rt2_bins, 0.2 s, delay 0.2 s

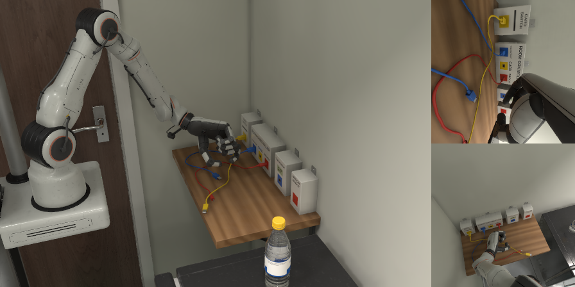R 606 79 81, 12 -80 -59, 99 14 0, 13, tips 24 42 154, 25 91 156, 9 62 105, -14 57 94, -31 56 85. Base. Camera 176 -1283 936, 24 85 -47, 95 -30 -4

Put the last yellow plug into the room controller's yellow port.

0 119 110 128 128 128 100 232 128 128 128 128 128 128 128 128 128 128 128 128 128 128 128 128 128 128
